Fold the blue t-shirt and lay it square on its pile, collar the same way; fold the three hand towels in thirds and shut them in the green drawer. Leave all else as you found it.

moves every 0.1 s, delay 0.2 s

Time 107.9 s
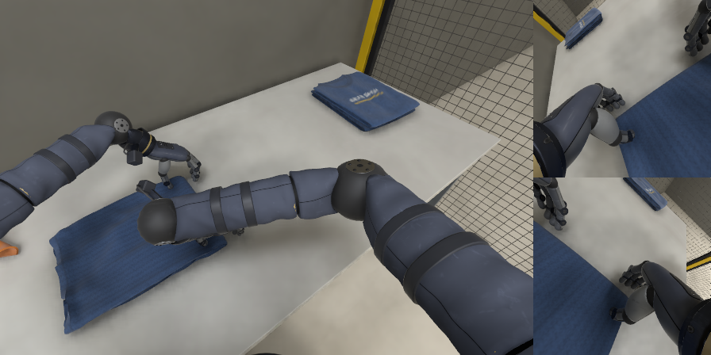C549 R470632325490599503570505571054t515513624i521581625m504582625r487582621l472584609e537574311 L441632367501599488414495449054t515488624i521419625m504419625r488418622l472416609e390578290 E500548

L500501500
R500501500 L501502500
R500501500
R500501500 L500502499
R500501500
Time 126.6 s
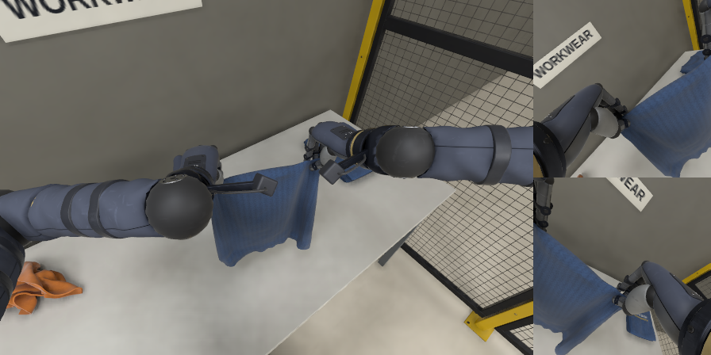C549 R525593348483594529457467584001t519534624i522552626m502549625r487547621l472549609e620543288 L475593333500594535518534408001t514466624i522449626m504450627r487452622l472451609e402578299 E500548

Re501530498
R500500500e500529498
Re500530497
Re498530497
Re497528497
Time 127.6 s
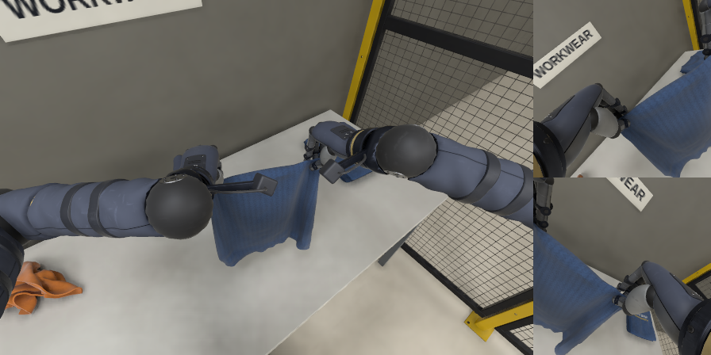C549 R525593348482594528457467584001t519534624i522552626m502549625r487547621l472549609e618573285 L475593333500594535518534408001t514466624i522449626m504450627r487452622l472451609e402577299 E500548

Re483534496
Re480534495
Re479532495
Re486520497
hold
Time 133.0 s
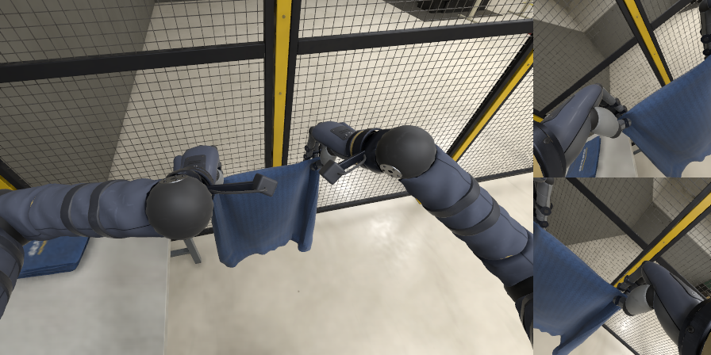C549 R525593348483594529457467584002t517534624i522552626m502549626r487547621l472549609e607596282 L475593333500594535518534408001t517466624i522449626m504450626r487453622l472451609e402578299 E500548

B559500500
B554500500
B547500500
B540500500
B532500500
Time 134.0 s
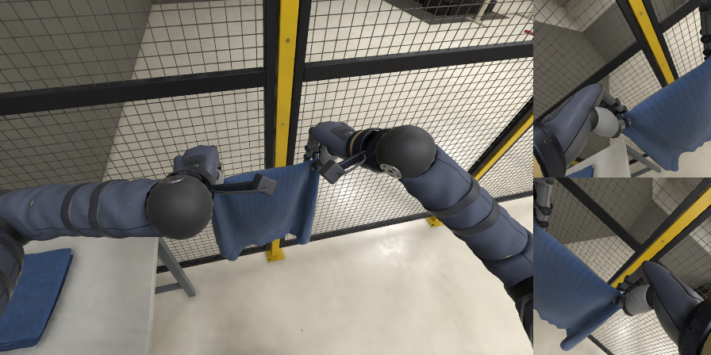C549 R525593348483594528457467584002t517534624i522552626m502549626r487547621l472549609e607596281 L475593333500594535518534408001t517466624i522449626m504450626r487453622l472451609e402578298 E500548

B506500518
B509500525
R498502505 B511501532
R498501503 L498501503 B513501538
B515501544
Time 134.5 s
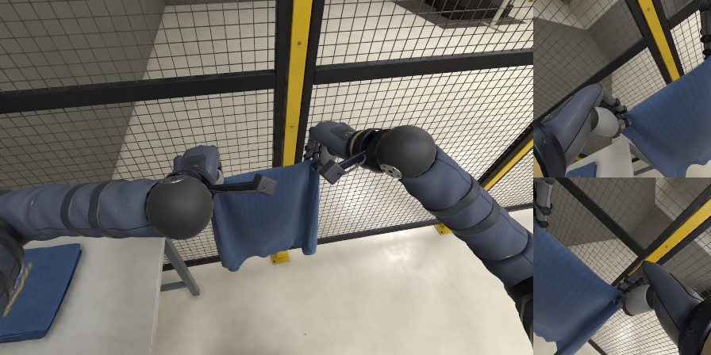C548 R525593348483594529457466584002t517534624i522552626m502549626r487547621l472549609e606596283 L475593333500594535518535408001t516466624i522449626m504450626r487453622l472451609e402578300 E500548

B517501549
L499499498 B519501555
R499500501 B521501559
B522502564
B524502569
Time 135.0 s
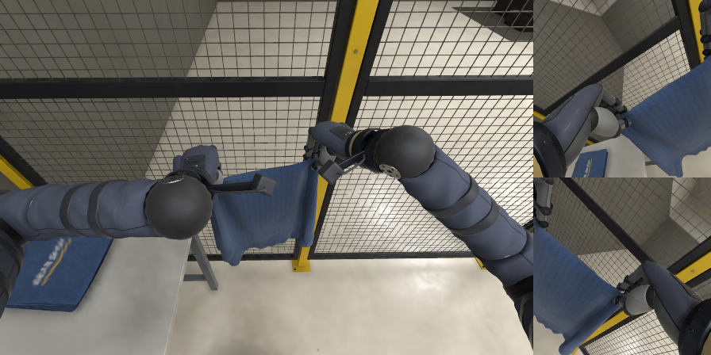C548 R525593348483594529457466584002t517534624i522552626m502549626r487547621l472549609e604596287 L475593333500594535518535408001t516466624i522449626m504450626r487453622l472451609e399578299 E500548

B525502571
B526502574
B527502578
B528502580
R499500500 L499500500 B528503581
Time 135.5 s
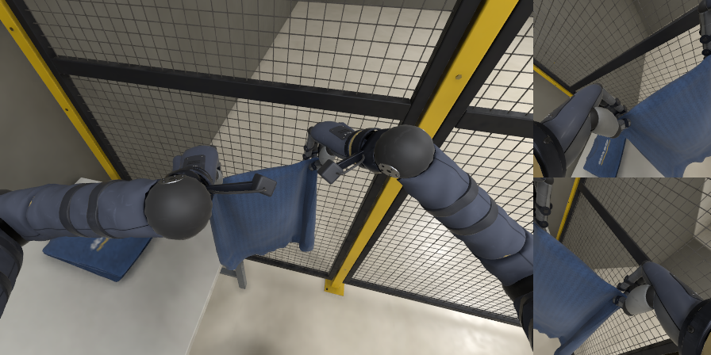C549 R525593348483594528457467584002t518534624i522552626m502549626r487547621l472549609e606596282 L475593333500594535518534408001t516466624i522449626m504450626r487453622l472451609e401578299 E500548

B528503582
B529503581
B529503580
B528503580
Rm503488494 B527503578
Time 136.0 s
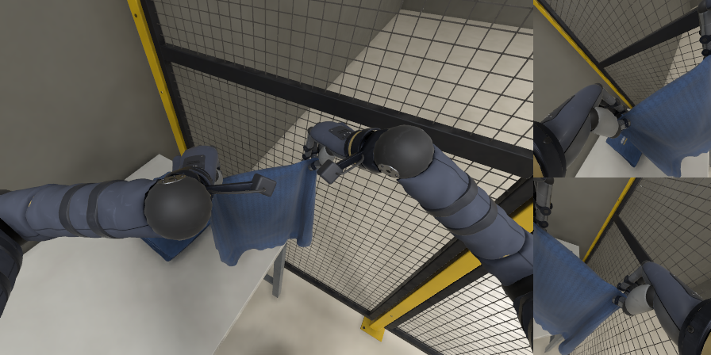C549 R525593348483594528457467584001t518534624i522552626m502549625r487547621l472549609e606596282 L475593333500594535518534408001t515466624i522449626m504450626r487452622l472451609e401578299 E500548

B527503576
B526502574
B525502570
Rm499488493 B523502568
B522502565
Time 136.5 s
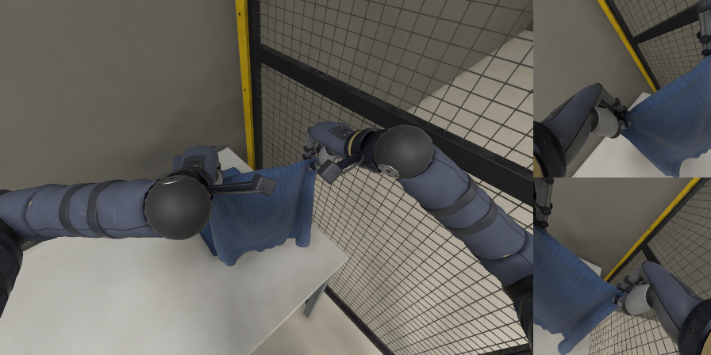C549 R525593348483594528457467584001t520534624i522552626m506548626r487547621l472549609e606596282 L475593333500594535518534408001t515466624i522449626m504450627r487452622l472451609e401578299 E500548

B520502560
B519502554
R501499499 B517502548
B515502542
Rt500539480 L501499499 B512502537
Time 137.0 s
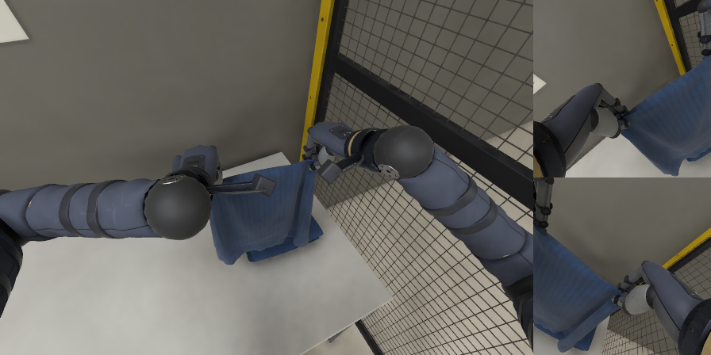C549 R525593348483594528457467584001t520534624i522552626m505548626r487547621l472549609e606596282 L475593333500594535518534408001t514466624i522449626m504450627r487452622l472451609e402578299 E500548

B510501531
R501499498 B508501524
B506501518
R502499499 L502499499 B503501512
hold
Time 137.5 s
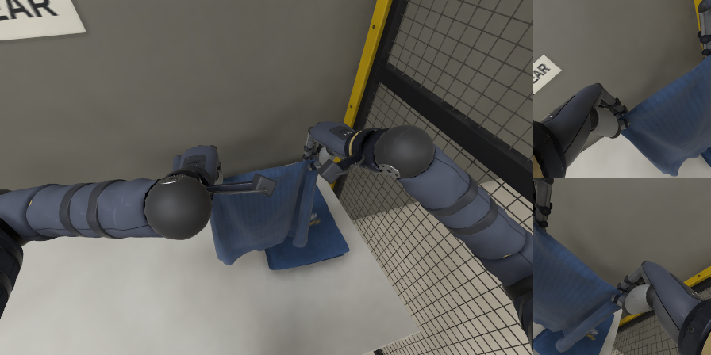C549 R525593348483594528457467584001t521534624i522552626m505548626r487547621l472549609e606596283 L475593333500594535518534408001t514466624i522449626m504450627r487452622l472451609e401578299 E500548

L501499499
hold
hold
hold
hold
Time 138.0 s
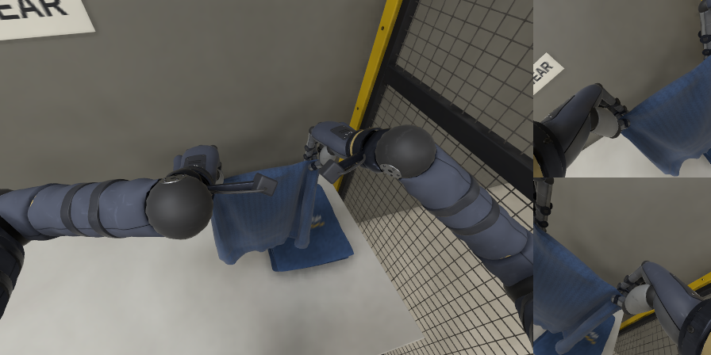C548 R525593348483594529457467584001t521534624i522552626m505548626r487547621l472549609e606596282 L475593333500594535518534408001t514466624i522449626m504450627r487452622l472451609e402578300 E500548

hold
hold
B500500500
hold
hold
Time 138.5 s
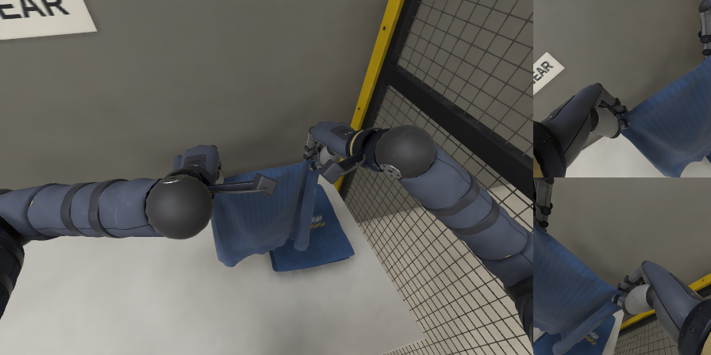C549 R525593348483594529457467584001t521534624i522552626m505548626r487547621l472549609e607596282 L475593333500594535518534408001t514466624i522449626m504450627r487452622l472451609e402578299 E500548

hold
hold
hold
hold
hold
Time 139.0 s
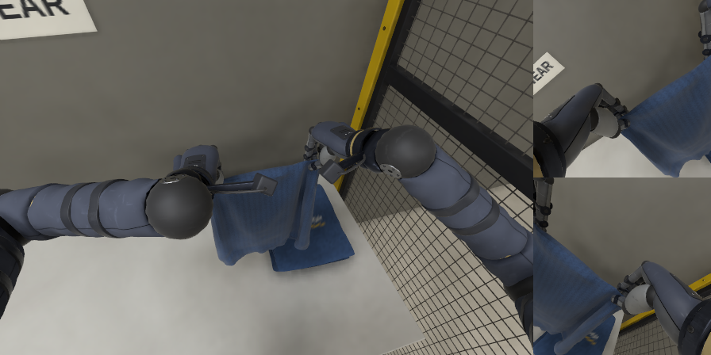C549 R525593348483594529457467584001t521534624i522552626m505548626r487547621l472549609e607596282 L475593333500594535518534408001t514466624i522449626m504450627r487452622l472451609e402578299 E500548

hold
hold
hold
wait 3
R503500505501500500500 L502500506501500500500
R506500512 L505500512
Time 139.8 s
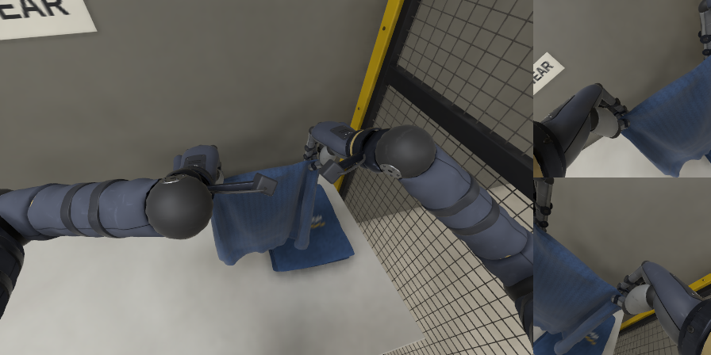C549 R525593348483594529457467584001t521534624i522552626m505548626r487547621l472549609e607596282 L475593333500594535518534408001t514466624i522449626m504450627r487452622l472451609e402578299 E500548

R509500518502501501500 L508500519502500501500
R511500522503501501500 L510500524503501501500
R511501523504500501500 L510501525504501501500
R510500523504501501500 L509500525504501501500
R510501523504501501500 L508500524503500500500e506496505
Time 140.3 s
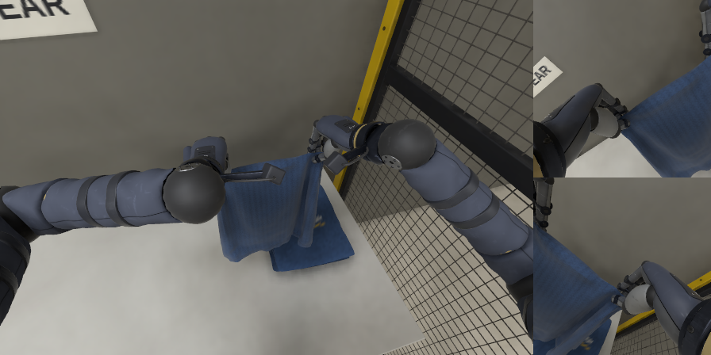C549 R529593355482593531458464583001t521534624i522552626m505548626r487547621l472549609e607596282 L479593341500593538517537409001t514466624i522449626m504450627r487452622l472451609e404577301 E500548

R509500523504501501500 L508501525503500500500e506497505
R510501523503501501500 L509501525504501501500e507498505
R509501524503500501500 L509501525504501501500e507498505
R509502524504500501500 L508501525504501500500e507498504
R509502523504501501500 L508502525503501500500
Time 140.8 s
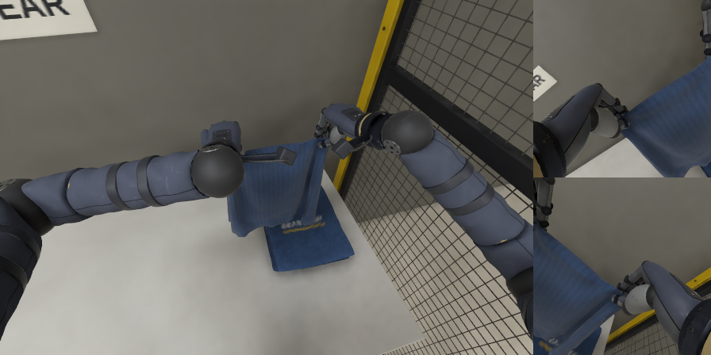C549 R534594369481591538460458581001t521534624i522552626m505548626r487547621l472549609e607595283 L483594355498590543515543411001t514466624i522449626m504450627r487452622l472451609e409576304 E500548

R508502523503501501500 L507502525503500501500
R508502524503501500500 L507502525504500501500
R508502524504501500500 L507502525504501500500
R508502524504501501500 L507502525503501500500
R507502523504501501500 L506502525504501501500e509496505
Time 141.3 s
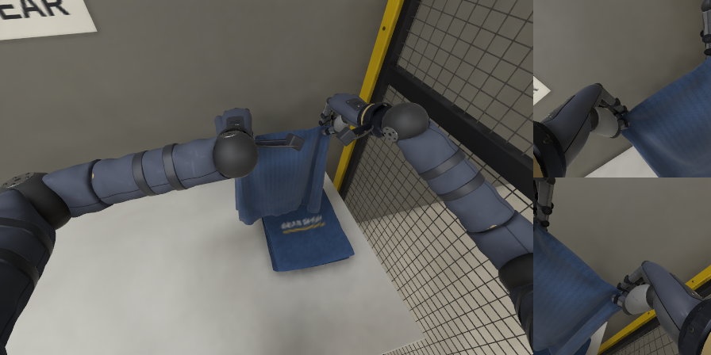C549 R539595383480588543461453579000t521535624i522552626m505548626r487547621l472549609e605595285 L488595369497587549513548414001t514466624i522449626m504450627r487452622l472451609e414576307 E500548

R507502523504501501500 L506502525504501501500
R506502523504501501500 L506502524504500500500
R507503524504501501500 L505504524504500500500
R506504524504500501500 L505505525504501501500
R505506524504500501500 L505506525505501501500
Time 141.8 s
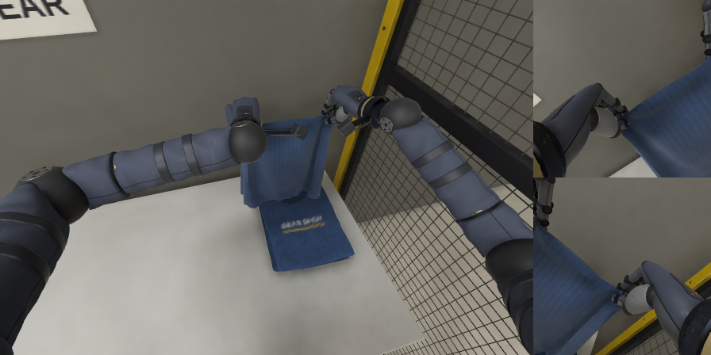C549 R542596396479585549463447576000t521535624i522553626m505548626r487547621l472549609e601594289 L491596384497584554512554417001t514466624i522449626m504450627r487452622l472451609e419575309 E500548

R506507524505501501500 L505507525505500501500e512500503
R505507524505501501500 L504508525504500501500
R505508524504500501500 L504507525504500501500
R504508524504500501500 L504509524505500501500
R504508524504500501500 L503509524505500500500
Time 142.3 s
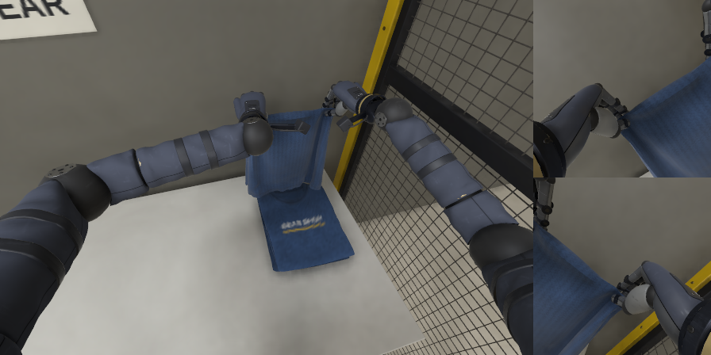C549 R545600410478580556465440572000t521535624i522553626m505548626r487547621l472549609e596592294 L494599398496580560510560421001t514465624i522449626m504450627r487452622l472451609e427576311 E500548

R503508523504500501500 L503509523504500500500
R503506519504501500500 L502507519504500501500
R502505513503501500500 L502505513
R502502506 L500502506
R501499501
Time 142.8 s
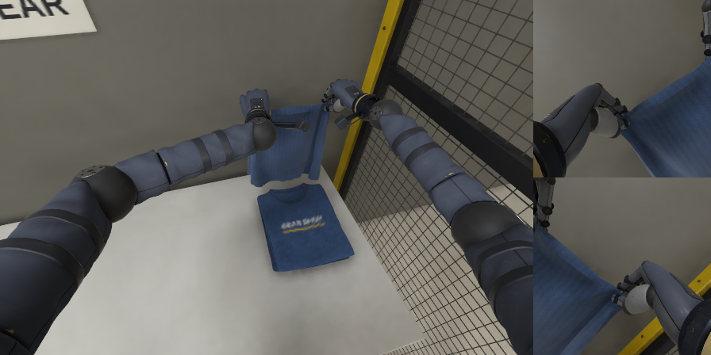C549 R547604423477576561466435568000t521535624i522553626m505548626r487547621l472549609e589587301 L496604411495575566509566425001t514465624i522449626m504450627r487452622l472451609e436578311 E500548

hold
hold
hold
hold
hold
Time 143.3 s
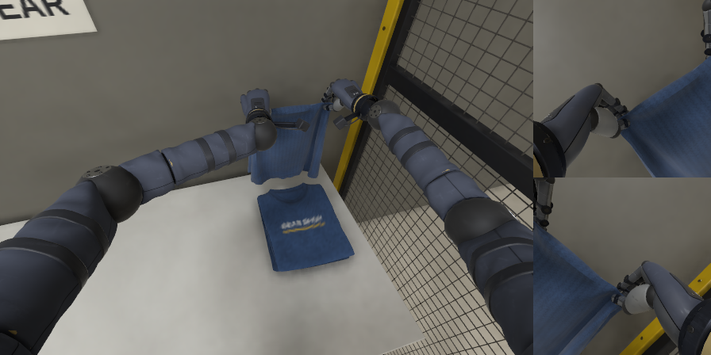C549 R547604425477575562466434567000t521535624i522553626m505548626r487547621l472549609e587587303 L496604413495575566509566426001t514465624i522449626m504450627r487452622l472451609e437578312 E500548

hold
hold
hold
hold
hold
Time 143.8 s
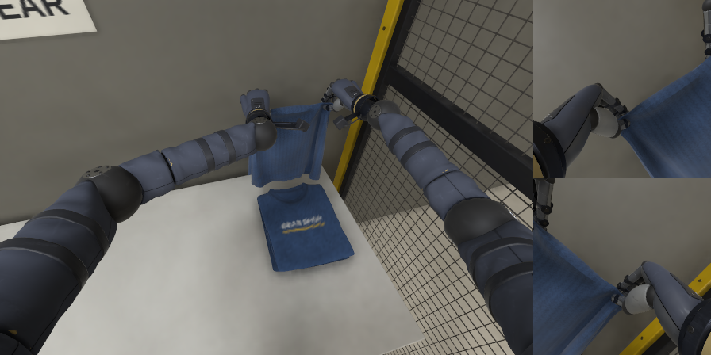C549 R547604425477575562466434567000t521535624i522553626m505548626r487547621l472549609e587587302 L496605413495575566509566426001t514465624i522449626m504450627r487452622l472451609e437578312 E500548

hold
hold
hold
R499505500 L500505500e500499500
R499512501 L499512501501501500500e501502499
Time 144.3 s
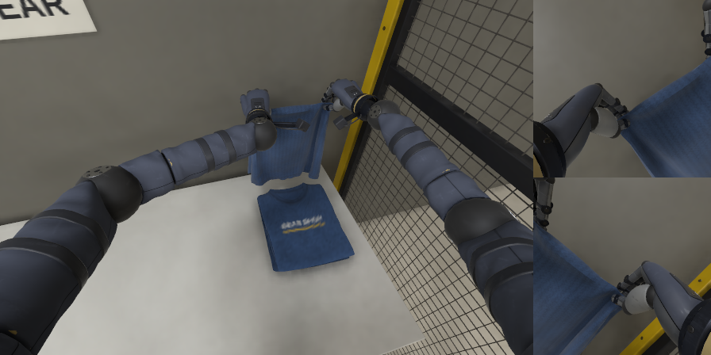C549 R548604425477575562466434567000t521535624i522553626m505548626r487547621l472549609e587587302 L496605413495575566509566426001t514465624i522449626m504450627r487452622l472451609e437578312 E500548

R499518501 L499517501e503507498
R499520499 L499520499e503509497
R501521493 L501521493
R503518487 L503519487
R504517482 L504517482
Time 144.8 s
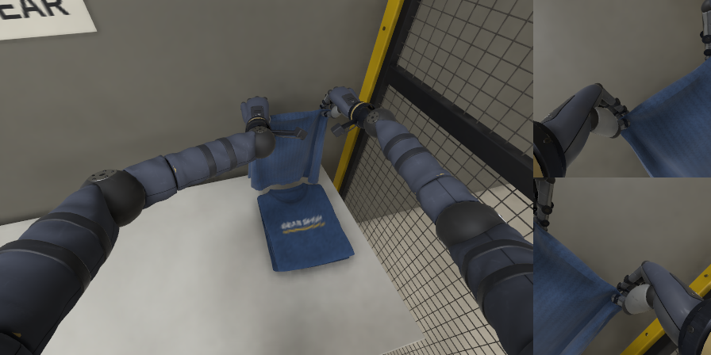C549 R547612425477575562466434567000t521535624i522553626m505548626r487547621l472549609e584589302 L496612413495574567508567426001t514465624i522449626m504450627r487452622l472451609e438580311 E500548

R505516480e517510485 L504516480
R504516481 L504516481
R504516482 L504516482
R504516482 L504516482
R504515482 L503515482e498508496
